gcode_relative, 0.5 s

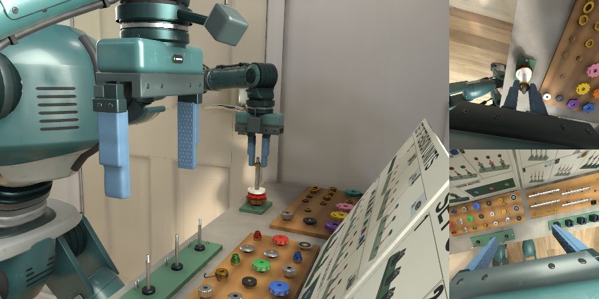R 379 -174 235, 0 0 -100, 0 -100 0, 110. L 292 394 122, -1 0 -100, 100 0 -1, 21. Base. Camera 589 -485 326, -40 90 -19, 91 41 2

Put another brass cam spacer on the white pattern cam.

T2 G91 G1 X0.0 Y0.0 Z-53.6 A0.0 B0.2 C0.0 S34.7
